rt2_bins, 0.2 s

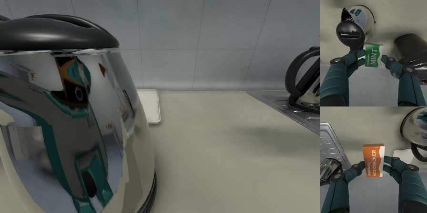R 329 -171 305, 32 1 -95, 0 100 1, 37, tips 0 -26 145, 12 28 146, -12 27 147. L 324 164 310, 32 0 -95, 0 100 0, 33, tips 0 25 145, 12 -25 146, -12 -26 146. Base. Head 0 27. Camera 199 0 215, 89 0 -46, 0 -100 0

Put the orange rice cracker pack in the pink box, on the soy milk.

0 128 128 128 128 128 128 211 128 128 128 128 128 128 128 128 128 128 128 128 128 128 128 218 128 128 128 128 128 128 128 128 128 127 132 128 128 128
